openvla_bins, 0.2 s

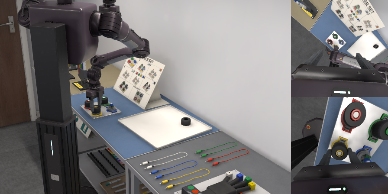R -294 62 2251, 0 92 38, 57 -32 76, 53. L -207 -407 2202, 0 92 38, 94 13 -31, 110. Base. Camera 971, 0 -92 -38

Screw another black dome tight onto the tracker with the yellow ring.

129 128 128 128 165 143 101 128 128 128 128 128 128 255 128 128 128
